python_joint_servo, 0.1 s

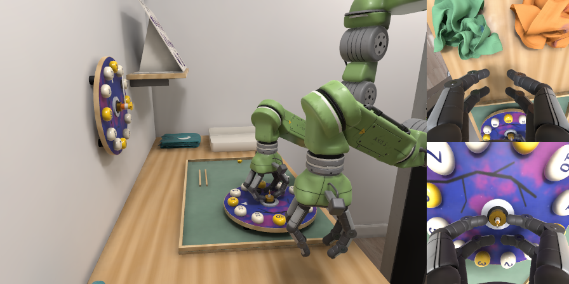R joints -29 4 27 86 110 159 120, 447 7 45, 0 0 -100, 94 33 0, 27, tips 18 -23 130, 18 20 130, -18 12 127, -18 -13 127. L joints 22 -26 84 59 113 157 -100, 431 339 123, 0 0 -100, 98 -18 0, 29, tips 19 23 147, 18 -23 146, -18 -23 146, -18 22 146. Torso joints 699. Base. Camera 643 784 463, -5 -96 -29, -100 6 -2
right.servo_j([-0.511, 0.076, 0.466, 1.495, 1.918, 2.780, 2.090])
right.gripper.move(0.027)
right.move_thumb(0.018, -0.023, 0.130)
right.move_index(0.018, 0.020, 0.130)
right.move_middle(-0.018, 0.012, 0.127)
right.move_ring(-0.018, -0.013, 0.127)
left.servo_j([0.385, -0.457, 1.457, 1.023, 1.967, 2.733, -1.740])
left.gripper.move(0.029)
left.move_thumb(0.019, 0.023, 0.147)
left.move_index(0.018, -0.023, 0.146)
left.move_middle(-0.018, -0.023, 0.146)
left.move_ring(-0.018, 0.022, 0.146)
torso.move(0.699)
base.move(0.000, 0.000, 0.000)

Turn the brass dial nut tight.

right.servo_j([-0.510, 0.068, 0.534, 1.411, 1.993, 2.699, 1.665])
right.gripper.move(0.033)
right.move_thumb(0.018, -0.025, 0.130)
right.move_index(0.018, 0.025, 0.130)
right.move_middle(-0.018, 0.021, 0.129)
right.move_ring(-0.018, -0.022, 0.130)
left.move_thumb(0.019, 0.022, 0.146)
left.move_index(0.018, -0.023, 0.147)
left.move_middle(-0.018, -0.023, 0.147)
